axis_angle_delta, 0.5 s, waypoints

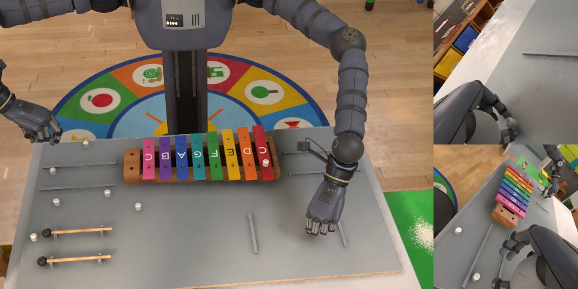R 465 -375 140, 0 0 -100, 6 100 0, 35, tips 15 22 124, 24 72 125, 6 72 125, -10 41 66, -22 39 60. L 704 296 23, 0 0 -100, -84 55 0, 5, tips 15 -32 124, 16 -59 126, 6 -44 74, -10 -40 66, -21 -39 59. Camera 1476 -10 1104, -70 6 -71, 7 100 1

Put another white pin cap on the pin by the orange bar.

right position: 0.0 0.0 0.0; gripper: 3.5; thumb: 0.0 0.0 0.0; index: 0.0 0.0 0.0; middle: 0.0 -0.1 0.0; ring: 0.0 0.0 0.0; little: 0.0 0.0 0.0
left position: -3.1 -2.3 3.3; gripper: 0.0; thumb: 0.1 -1.0 -0.3; index: 0.2 1.0 -0.3; middle: 0.0 0.0 -0.5; ring: 0.0 0.0 -0.6; little: 0.1 0.0 -0.5
